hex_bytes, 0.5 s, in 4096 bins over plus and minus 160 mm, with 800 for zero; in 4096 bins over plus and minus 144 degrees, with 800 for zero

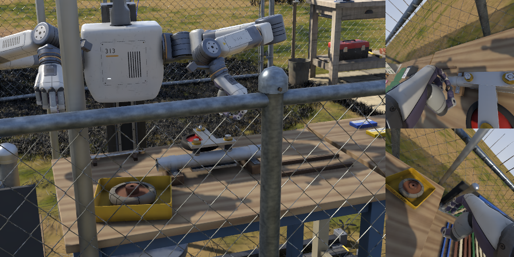R -373 428 1438, 0 100 0, 17 0 -99, 45, tips 15 17 124, 24 76 126, 6 77 125, -10 40 66, -21 39 59. L 110 507 1613, 0 100 -1, -79 0 61, 4, tips 18 -34 105, 19 -60 108, 7 -45 62, -10 -42 56, -22 -42 51. Base. Camera 651, -1 31 95, 100 2 0

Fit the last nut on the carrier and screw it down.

8008008008008008008948008008008008008008008008008008008008008008008F7C2A8938027FC759FFF800800800800800800800800800800800800800800800800800800
